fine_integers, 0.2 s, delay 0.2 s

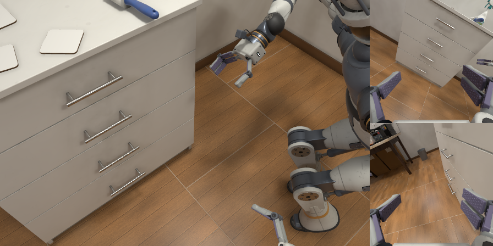R 437 -114 649, 61 64 -47, 56 -77 -32, 120. L 381 375 653, 76 -58 -29, -43 -79 44, 120. Camera 471 608 1355, 8 -60 -80, -99 -12 -1
43676,-11422,64937,-22351,-5023,-11467,11998,38077,37540,65337,21101,-1783,13212,11999

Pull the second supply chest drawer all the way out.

42584,-15181,64842,-22343,-5030,-11465,12000,45143,30993,65639,21530,1628,11998,6173
